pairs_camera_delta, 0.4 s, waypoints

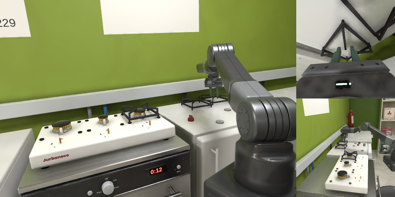R 460 -27 1339, 23 82 52, -88 -5 48, 30. Base. Camera 1215, -7 -97 -23

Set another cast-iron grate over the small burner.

position x=+0 y=+5 z=+1 | base forward=+1 left=+0 turn_left=+0.0
